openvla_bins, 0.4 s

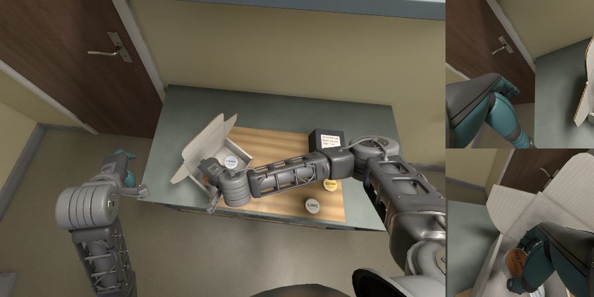R -45 103 700, 0 36 93, -61 -74 28, 51, tips 15 12 124, 23 78 125, 6 77 125, -10 43 56. L -253 76 553, 0 37 93, 36 87 -34, 96, tips 15 12 123, 21 -106 124, 4 -106 125, -13 -107 122. Base. Camera 816, 0 -37 -93

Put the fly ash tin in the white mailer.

127 147 176 128 128 128 94 128 128 128 129 129 129 127 128 128 128 128 128 128 128 128 128 128 128 255 128 128 128 128 128 128 128 128 128 128 128 128 128 128 128
